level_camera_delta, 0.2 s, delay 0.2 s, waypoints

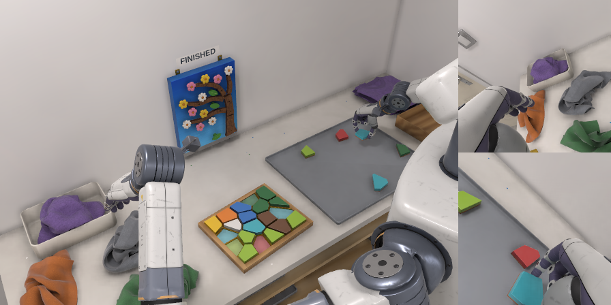R 441 959 1259, 0 100 0, -63 0 78, 25, tips 15 19 124, 15 73 125, 6 44 64, -10 41 57, -22 41 52. L -213 670 626, 0 100 0, 79 0 -61, 96, tips 15 12 123, 21 -106 124, 4 -106 125, -12 -107 122, -28 -104 102. Base. Camera 1028, -3 63 77, 100 5 0

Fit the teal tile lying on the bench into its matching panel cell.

R418500430500499501485t501511498i501488498m500501499r500501499l501500500 L500500500 B500500500
